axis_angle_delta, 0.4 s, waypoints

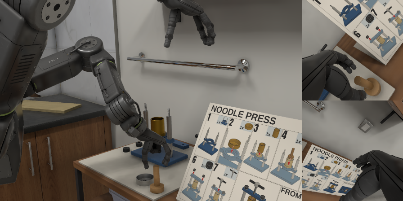R 523 -159 461, 0 0 -100, 100 0 0, 81, tips 13 -10 103, 18 89 104, 3 90 105, -11 90 102, -24 88 86. L 490 20 97, 0 0 -100, -99 -11 0, 46, tips 13 -9 105, 20 -68 105, 6 -67 105, -8 -34 56, -18 -33 50. Base. Camera 191 -936 515, 28 93 -22, 95 -30 -4

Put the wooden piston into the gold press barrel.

right position: 0.0 0.0 0.0; rotation: -0.86 0.51 0.02 0.1
left position: 0.0 0.1 -1.0; rotation: 0.06 -0.66 -0.75 0.7; gripper: 1.3; thumb: 0.0 -1.6 0.0; index: 0.0 1.9 0.0; middle: 0.0 1.9 0.0; little: -0.1 0.0 0.0
base: 0.0 0.0 0.0
